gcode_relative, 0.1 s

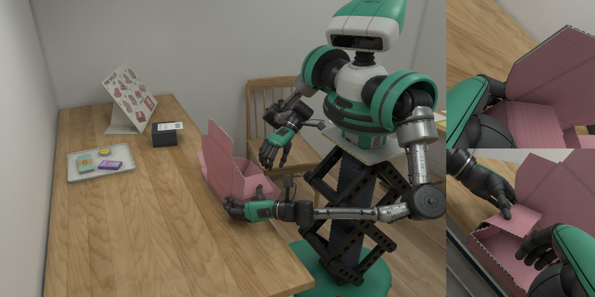R 363 13 953, 24 9 -97, 91 33 25, 51, tips 15 14 124, 21 80 125, 4 80 125, -12 80 122, -28 82 109. L 530 98 930, 3 -99 -13, -98 -6 18, 96, tips 14 20 119, 20 -97 127, 4 -107 125, -13 -107 122, -28 -104 102. Base. Camera 907 962 1605, -30 -83 -47, -93 36 -2

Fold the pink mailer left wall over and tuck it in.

T1 G91 G1 X-6.5 Y10.8 Z-17.5 A0.2 B0.0 C-0.2 S50.6
T2 G91 G1 X0.0 Y0.0 Z0.0 A0.0 B0.0 C0.0 S91.6
